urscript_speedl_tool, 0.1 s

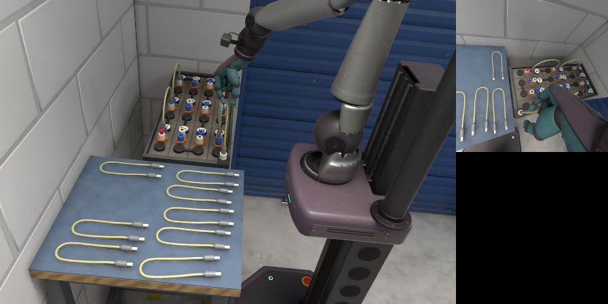R 49 552 959, 13 93 -35, -70 34 63, 12, tips 15 28 124, 15 66 125, 7 44 74, -10 41 66, -21 39 60. Base. Camera 792, 5 61 79, 100 -9 0

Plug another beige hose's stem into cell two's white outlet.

speedl(in_tool([0.210, -0.062, 0.159, 0.23, -0.51, 0.41]), a=5)
rq_move(222)
set_thumb([0.000, 0.000, 0.000])
set_index([0.000, 0.000, 0.000])
set_middle([0.000, 0.000, 0.000])
set_ring([0.000, 0.000, 0.000])
set_little([0.000, 0.000, 0.000])
set_base([0.000, 0.000, 0.00])
